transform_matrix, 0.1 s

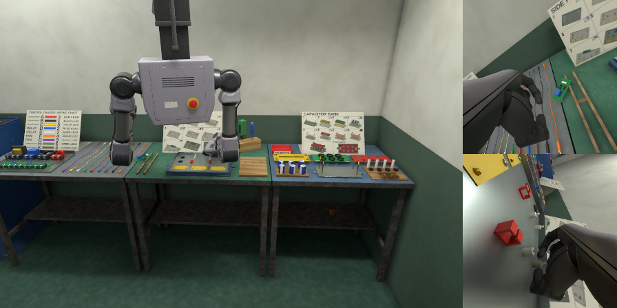R 500 -182 814, 65 -10 -75, 42 88 25, 9, tips 16 30 109, 22 64 110, 5 43 74, -11 40 66, -27 37 60. L 461 309 1006, 0 1 -100, -100 0 0, 9, tips 15 -29 108, 22 -63 110, 5 -44 74, -11 -40 66, -27 -38 60. Base. Camera -1263 21 1599, 90 -17 -40, -20 -98 -1
right matrix: -0.637 0.416 0.649 0.500 0.473 0.876 -0.097 -0.182 -0.609 0.245 -0.755 0.814; gripper: 0.009; thumb: 0.016 0.030 0.109; index: 0.022 0.064 0.110; middle: 0.005 0.043 0.074; ring: -0.011 0.040 0.066; little: -0.027 0.037 0.060
left matrix: -0.002 -1.000 -0.003 0.461 -1.000 0.002 0.007 0.309 -0.007 0.003 -1.000 1.006; gripper: 0.009; thumb: 0.015 -0.029 0.108; index: 0.022 -0.063 0.110; middle: 0.005 -0.044 0.074; ring: -0.011 -0.040 0.066; little: -0.027 -0.038 0.060
base: 0.000 0.000 0.000

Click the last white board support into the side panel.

right matrix: -0.720 0.451 0.527 0.498 0.488 0.869 -0.076 -0.181 -0.493 0.203 -0.846 0.813; ring: -0.012 0.040 0.066
left matrix: -0.002 -1.000 -0.004 0.461 -1.000 0.002 0.007 0.309 -0.007 0.004 -1.000 1.006; thumb: 0.015 -0.030 0.108; middle: 0.005 -0.043 0.073; ring: -0.011 -0.040 0.065; little: -0.027 -0.038 0.059
